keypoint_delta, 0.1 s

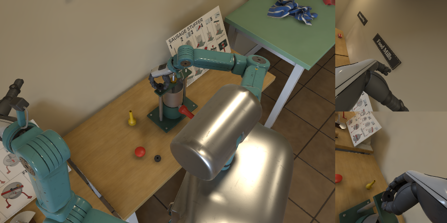R -33 1004 833, 1 100 -1, -96 1 27, 26, tips 15 25 124, 24 66 126, 6 66 125. L -374 487 386, -28 11 95, 94 -14 30, 96, tips 15 12 123, 21 -106 124, 4 -106 125. Base. Camera 2048, 0 82 57, 100 0 0

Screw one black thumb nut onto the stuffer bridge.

R500505500486500504514500496t502508498i499492498m500499499 L500500500 B500500500
